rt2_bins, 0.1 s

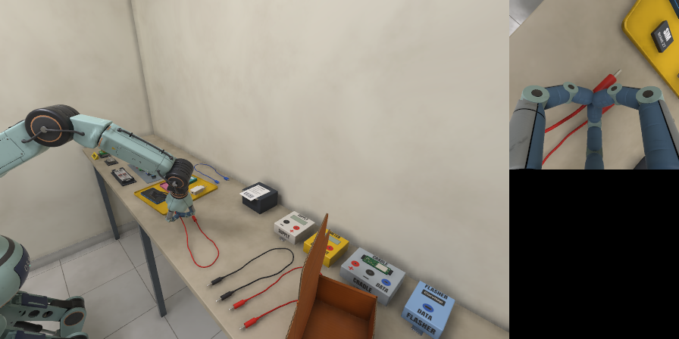R 550 -158 50, 2 42 -91, 90 39 20, 1, tips 0 -10 132, 5 3 129, -8 5 132. Base. Camera 338 -976 629, 52 74 -43, 82 -57 1

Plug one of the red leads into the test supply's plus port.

0 130 129 135 124 123 133 254 128 128 128 128 128 128 128 128 128 128 128 128
